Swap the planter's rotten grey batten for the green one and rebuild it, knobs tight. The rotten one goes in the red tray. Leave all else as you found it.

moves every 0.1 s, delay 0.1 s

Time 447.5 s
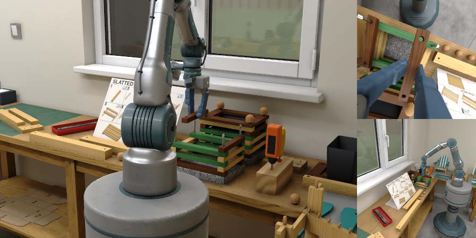C515 R507614666500600499416501554023e488496591

R498500501501501500500
hold
hold
R494500503
R488500506501500501500
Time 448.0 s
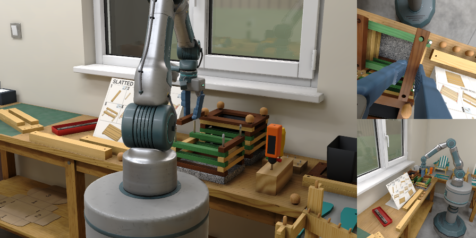C515 R506615667500600500416500555023e487496591

R487500507
R490500505
R494501502
R496502501
R499503499
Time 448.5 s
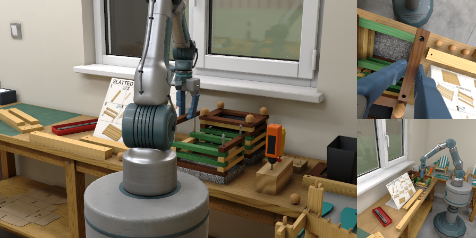C515 R502616670499600501416499555023e486497593

R500503499
R500503499
R500503499
hold
hold
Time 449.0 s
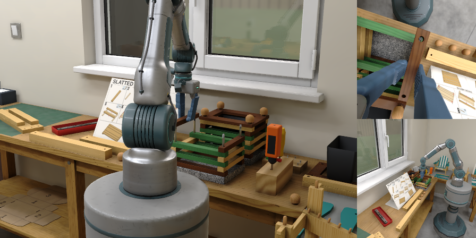C515 R501618670499600501416499555023e486497594

hold
R500502499
R500506499
R500508499
R500507499
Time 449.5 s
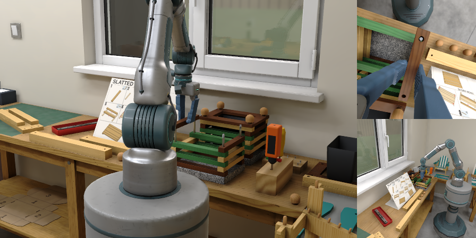C515 R502620670499600501416499555023e487498595

R499504499
hold
R500499499
hold
R500499499
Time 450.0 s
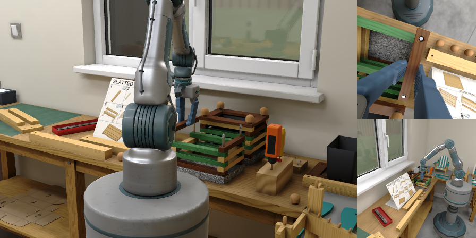C515 R502621670499600501416499555023e487498596

hold
R500504499
R500513499
R500520499
R499521499
R499517499
